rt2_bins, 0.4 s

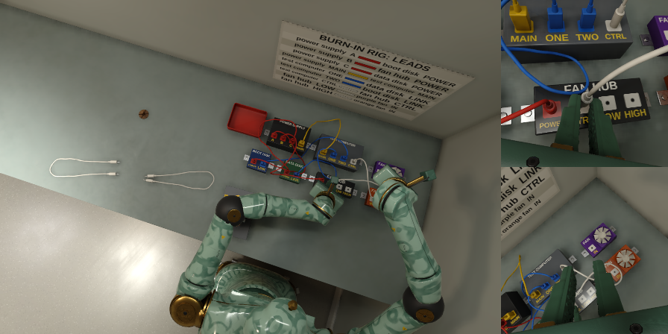R 650 -211 356, 49 -29 -82, -51 -86 0, 20. L 632 -100 68, 61 -20 -77, -31 -95 0, 11. Base. Camera 382 144 1272, 18 5 -98, 31 -95 1

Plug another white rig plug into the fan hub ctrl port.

0 128 128 128 128 128 128 208 128 128 121 129 126 128 255 128 128 128
